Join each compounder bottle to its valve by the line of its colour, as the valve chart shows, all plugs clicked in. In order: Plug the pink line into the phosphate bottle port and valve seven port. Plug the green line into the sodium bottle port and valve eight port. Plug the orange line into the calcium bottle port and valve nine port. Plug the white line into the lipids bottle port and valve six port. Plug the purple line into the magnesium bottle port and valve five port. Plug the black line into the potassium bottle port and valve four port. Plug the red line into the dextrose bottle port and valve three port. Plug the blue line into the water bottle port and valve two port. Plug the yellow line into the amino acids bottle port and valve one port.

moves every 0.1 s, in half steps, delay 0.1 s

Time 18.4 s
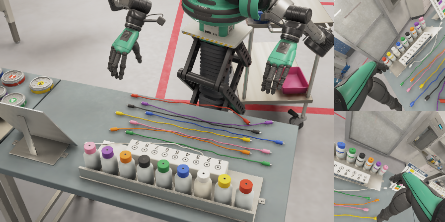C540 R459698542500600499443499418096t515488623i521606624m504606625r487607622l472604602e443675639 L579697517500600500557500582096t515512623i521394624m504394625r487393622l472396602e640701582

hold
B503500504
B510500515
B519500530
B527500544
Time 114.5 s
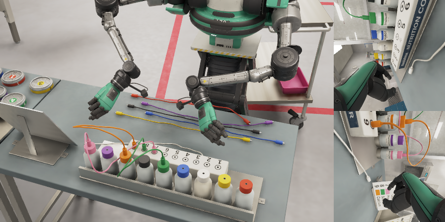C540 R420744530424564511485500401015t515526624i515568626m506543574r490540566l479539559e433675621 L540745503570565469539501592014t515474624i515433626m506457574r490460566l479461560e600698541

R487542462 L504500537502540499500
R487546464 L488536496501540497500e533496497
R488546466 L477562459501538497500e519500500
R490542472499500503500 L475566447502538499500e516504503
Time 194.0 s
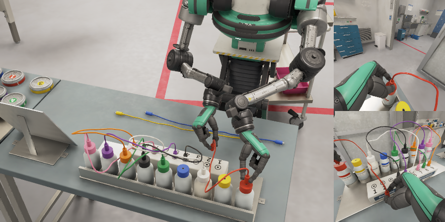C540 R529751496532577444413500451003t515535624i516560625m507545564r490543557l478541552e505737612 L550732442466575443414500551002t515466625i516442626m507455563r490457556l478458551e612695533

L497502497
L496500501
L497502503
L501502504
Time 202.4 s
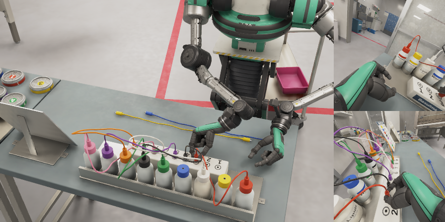C540 R516752483468573439413504550001t516536624i519559625m507545563r490543557l478542551e520714577 L565758484418549471467500594015t515474624i515432626m506457574r490460566l479461560e671711553

R497518499t503527488i503473486e496492495
R499524498i504473487e499494496
R499528498r500501499e503496497
R501528497e504498499
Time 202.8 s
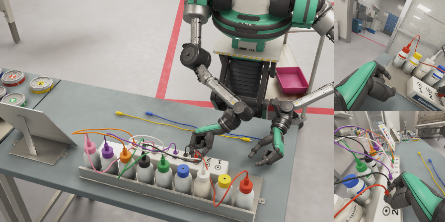C540 R515754483468573439414504550001t517536624i516559625m507545563r490543556l478542551e520712576 L565758485418549471467500594015t515474624i515432626m506457574r490460566l479461560e670711553

Re501496497
R499514498t502528487
R497506497
R497500497e490492497
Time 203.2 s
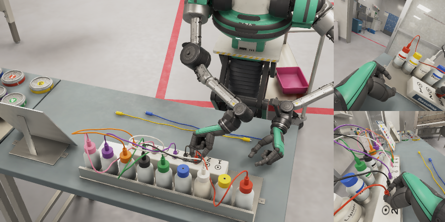C540 R516754483468573439413504550001t517536624i516559625m507545563r490543556l478542551e519711575 L565758484418549471467500594015t515474624i515432626m506457574r490460566l479461560e671711553

R497496499e487488494
R497496499
hold
hold
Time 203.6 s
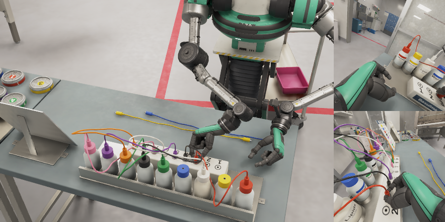C540 R516754483468573440413504550001t516536624i516559625m507545563r490543556l478542551e517710575 L565758484418549471467499594015t515474624i515432626m506457574r490460566l479461560e671711553

hold
R498496501
Re495492498
hold
hold
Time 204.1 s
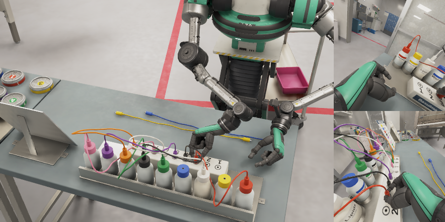C540 R515753483468573440413504550001t515536624i516559625m507545563r490543556l478542551e517709574 L565758484418549471467500594015t515474624i515432626m506457574r490460566l479461560e670710553

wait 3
Rt505529487i505474488
hold
Rt504525489i504477490
R500500500t502511497i502490497 L501498504500502494500
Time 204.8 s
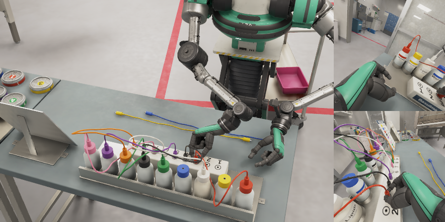C540 R516753483468573440413504550001t516536624i517559625m507545563r490543556l478542551e517709574 L565758484418549471467499594015t515474624i515432626m506457574r490460566l479461560e670710553

Rt499500500i499500500 L505494507501504485500
R499498503t499499500i498501500e494492496 L509490514501506472500
R499498504t500498499i499501499e488490496 L515490520500508464500
R506494513t500498499i500502499e486502503 L519488523500510458500
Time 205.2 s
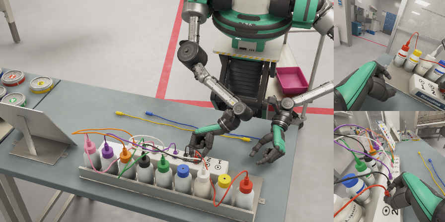C540 R515753484468573440413504550005t515533624i516561625m507545563r490543556l478542551e516708574 L567757487426563474471505595015t515474624i515432626m506457574r490460566l479461560e672706551

R512488523t500496500i499504500m500500501r500500501e484514510 L521488524500510458500
R506486530507494502500t500492500i500507500m500499505r500500503l500500503 L521488524500510458500
R493488528517488505500t500494501i500504501m500499504r500498505l501498505 L521490524500510458500
R474490541531478510500m500499507r500496505l500499503 L519492525500512458500
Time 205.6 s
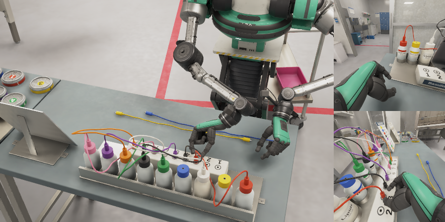C540 R516751489470576442411500546014t515527624i516567625m507544567r490543559l478541554e511710576 L573756492447582479480513597015t515474624i515432626m506457574r490460566l479461560e674700549

R463490557543470513500t500499500i500501500m499500506r500498505l501498504 L519492525500512458500
R455490571548466515500r500499505l500499504 L519494525500510458500
R452490576548464515500l501499503e402456522 L519494525500510458500e488484485
R451492578548464517500m500500502l500500502e399422514 L519494525500510458500
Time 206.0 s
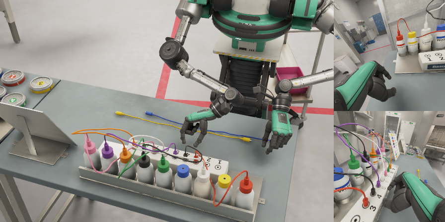C540 R508749503473588461404480521015t515526624i516568625m506544573r490540565l479539559e493708582 L578755497472594481493517598015t515474624i515432626m506457574r490460566l479461560e673697547

R447496580548466517500e410416516 L520496527502510457500
R449500579550466516500l500500501e425438528 L520502527502510457500
R449500579550466515500e436456535 L520502527500510458500
R451502578550466515500e442466541 L518504528500510458500
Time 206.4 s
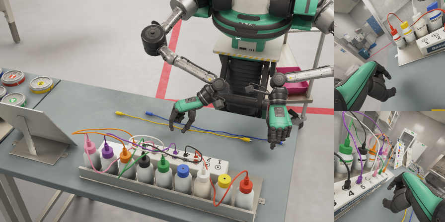C540 R498749520469594484406467488015t515526624i516568625m506543574r490540566l479539560e476694587 L584755503501598483505517598015t515474624i515432626m506457574r490460566l479461560e669696543

R453504578550466515500e449470543 L516504528500508458500
R455508577550466516500e453470546 L516506528500508458500
R455510577548466517500e459472546 L516508528500510458500
R455512577548466515500e461474547 L516510528500510458500
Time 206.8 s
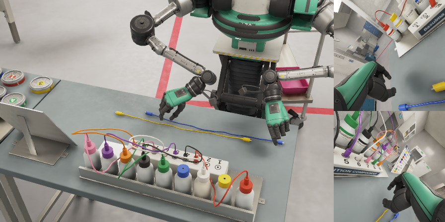C540 R488750537459591508418466454015t515526624i516568625m506543574r490540566l479539560e467688597 L588756508529594481517514597015t515474624i515432626m506457574r490460566l479461560e663696540

R456516579548466515500e463476551 L514514529500510458500
R455520577548466515500e468480549 L513518531500510458500
R456522575548466515500e472480548 L511516530501510460500
R464528568548466515500e478490541 L507516527501510460500
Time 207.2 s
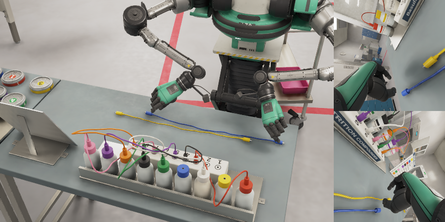C540 R477755555443578527438481424015t515526624i516568625m506543574r490540566l479539560e460683607 L593759515556580477529507595015t515474624i515432626m506457574r490460566l479461560e656699538

R470528555543468515500e485498535 L506514523501508461500
R479528537536474511500 L504512518500506468500
R487526524528480507500 L502512512500506477500e467500490
R496520512517488505500 L501508508501504485500e473492490
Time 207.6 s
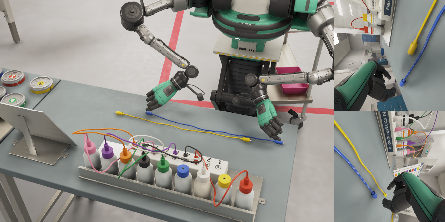C540 R472760563432566533454497411015t515526624i516568625m506543574r490540566l479539560e458683612 L594762518570566474535500594015t515474624i515432626m506457574r490460566l479461560e648701536

R499510504510494503500 L501502504501502491500e482488491
R500504500
hold
hold
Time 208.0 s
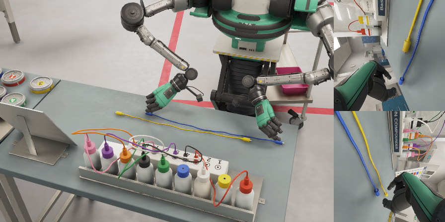C540 R472761563431564534455499411015t515526624i516568625m506543574r490540566l479539560e458684611 L594762519572564474535499594015t515474624i515432626m506457574r490460566l479461560e645699535

hold
R501516502498498501500 L500516500
R501530504498496501500 L500532500498500501500
R501540504500496500500 L502540499
R501536502500496500500 L500536500e491510503
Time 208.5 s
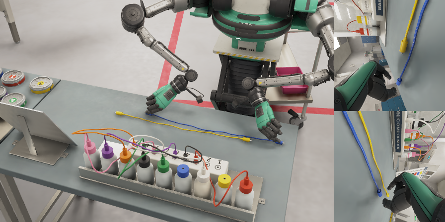C540 R473765563431564532457498410015t515526624i516568625m506543574r490540566l479539560e459686610 L594766519572564474535500594015t515474624i515432626m506457574r490460566l479461560e645702535

R500526500 L500526500
R500514500 L500514500
hold
hold
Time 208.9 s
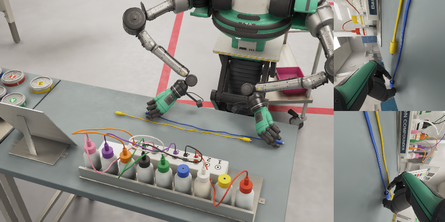C540 R472770563430564531458498409015t515526624i516568625m506543574r490540566l479539560e460688610 L594770518572564473535500594014t514474624i515432626m506457574r490460566l479461560e643702536

Rt500502500
Rt501508499i501493499m500500498r500500499l500500498 Lt501501500
R500500500t501509498i501492498m500500497r500500497l501500497 Lt501497500i500505500
Rm500500497 Lt501495500i501507500
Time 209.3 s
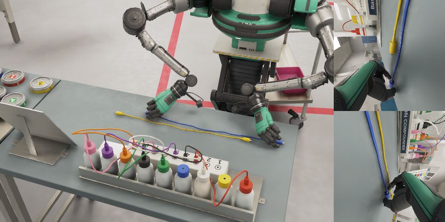C540 R472770563430564531458498409005t515533623i516562624m506543572r490540564l479539557e460688610 L594770518572564473535500594013t514473624i515434626m506457574r490460566l479461560e643702536

R498500501m500500497r500500497l501501497 L500500500500502500500i501507500
Rt500501500i499500500m500500497r500500497 Lt501495500i501508499
Rm500500497l500500498 Lt500495500i501508499
Ri500499500m500500497r500500497l500500498 Li501508499
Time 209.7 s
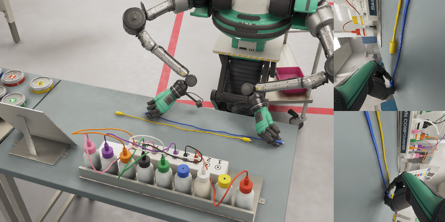C540 R472770563430564531458498409004t515534623i516562624m506543568r491540561l479540555e460688610 L594770518571564473536500593005t515468625i515440626m506457574r490460566l479461560e644702536

Rm500500497l500500498 Li501505500
Ri500498500m500501498r499501498l500501498 L503500501t501495498i501507497
Rt500501500m500501498 Lt501489496i502512495m500500497r500500497l501500497
Rt500502500r500502499 Lt502484494i503516493
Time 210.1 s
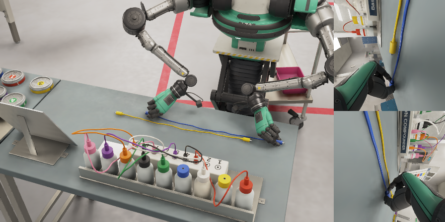C540 R472770563430564531458498409004t515534623i516561624m506544565r490541558l479541553e459688610 L594770518571564473536500593003t515467624i516442625m506456573r490460565l479461559e644702536

R500498500i500498500 Lt501489497i501510497m500500497r500500497
R503492501 L499492503t501492498i501508498m500500497r500500497l501500497
R504482501t500503500i500497500 L497482503t501494498i501506498m500500497
R507468502 L496468506m500500497r500500497
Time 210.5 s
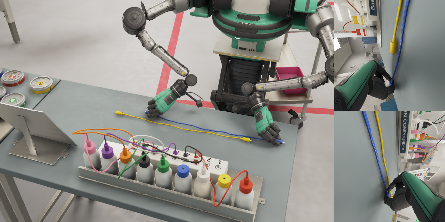C540 R473768563430564531458499409004t515534623i516561624m506544565r490542558l479541552e459687610 L594769519571565473536500593003t515467624i516442626m506456569r490460561l479461555e644702536

R510458503i501496499 L494458508m500500497l500499498e496478489
R511456502t500504499i501495499 L493454509m500500497r500499498e481452477
R509460501 L492458507m500500497e474440473
R506474500 L495474504t501492498i501507498r500499499l500499499e481458483
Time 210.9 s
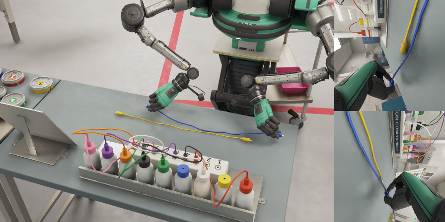C540 R475760564430565531458498409003t515535624i516561625m506544564r490542558l479541552e458684612 L593760520571564472536500593003t515467624i516442625m506456566r490459559l479460553e641694532

R502490499501500502500t500505499 Lt501493498m500499499r500499499e491484493
R500498500i500495499
Lr499499499
R500498500 L499498498
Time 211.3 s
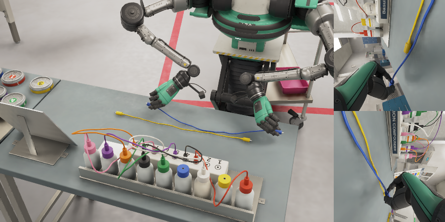C540 R475758564430564531458498409003t515535624i516561625m506544564r490542558l479541552e458684612 L593759521572564473536500593003t515467624i516442626m506455565r490458558l479459553e640692531

R502490489492504496500t501505498i501494498 L499492496499496509500
R506478475484512491500 L497484492498492520500
R513456447471520483500e502484489 L492472484497484533500
R520438419460526478500e507482477 L489460474494480542500
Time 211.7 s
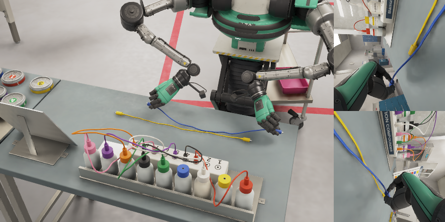C540 R477752556439574527449489415003t515535623i516560625m506544564r490542558l479541552e458682611 L591755518562575477528507596003t515467624i516442626m506455565r490458558l479459552e644691531

R526426398454530476500e512484466 L483452470494478549500
R530428390454532476500t500507499i501494499e518490455 L481450469494476551500
R530432386454532476500t500508498i501492498r499501499e526494447 L476452468494476551500
R531440383454530476500t500510497i501491497m500501499l500501499e533500442 L472456469494476549500
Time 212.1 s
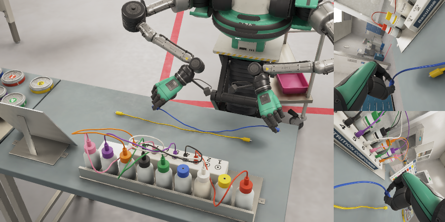C540 R484739532458590512428475435002t514535624i516560625m506544564r490542557l479541552e461680602 L586746512535592482507517598004t515467624i516442626m506455565r490458558l479459552e653688533

R531444383454530476500t501511497i501489496e535502443 L469460473494476549500
R533448381452530477500t502512496i502488496r500500499e541502441 L465464472492476551500
R533456381452530477500t502514495i502486495m500500499l500500499e549506439 L460474476492478551500
R534462378452530477500e558510435 L456478477492478549500
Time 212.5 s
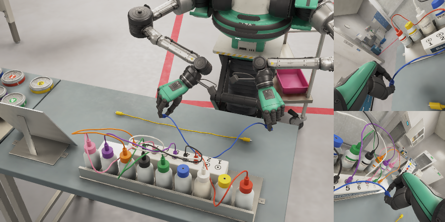C540 R490730510472596491414471458002t514536624i516560625m506545563r490543557l478542551e470681590 L578740507508598481486520597003t515467624i516442626m506455565r490458558l479459552e656688534

R533470376454530476500t502513496r500501499e565512437 L453486480494476549500t501494499
R535476376454530476500e574514438 L451494481494476551500t501493499
R535484376452530477500e585514439 L451502481492476551500t501493498
R533494376452530477500e594514442 L452508483492478549500t501493498
